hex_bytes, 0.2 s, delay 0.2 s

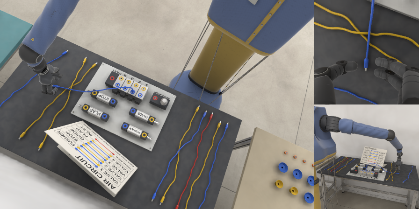R -477 1212 520, -1 100 1, -17 0 -98, 41, tips 0 -34 159, 15 30 160, -15 31 160. Base. Camera 1251, 10 94 32, 99 -10 0

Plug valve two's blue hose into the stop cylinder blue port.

7FE803804800800800BC98008008008007F18018007FB80E800800800
